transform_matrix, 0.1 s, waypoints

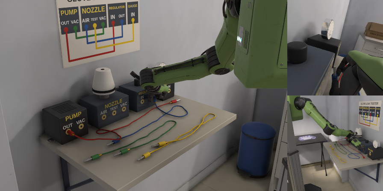R 306 -657 39, 18 -37 -91, -68 -71 16, 2, tips 17 36 106, 18 61 107, 6 46 61, -10 44 55. Base. Camera 314 612 570, 3 -93 -37, -100 -3 -1
matrix: 0.709 -0.683 0.178 0.306 -0.594 -0.714 -0.371 -0.657 0.380 0.157 -0.912 0.039; gripper: 0.002; thumb: 0.017 0.036 0.106; index: 0.018 0.061 0.107; middle: 0.006 0.046 0.061; ring: -0.010 0.044 0.055
base: 0.000 0.000 0.000

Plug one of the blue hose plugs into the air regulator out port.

matrix: 0.857 -0.467 0.219 0.284 -0.385 -0.861 -0.332 -0.634 0.344 0.200 -0.918 0.038; gripper: 0.000; thumb: 0.018 0.042 0.103; index: 0.019 0.057 0.105
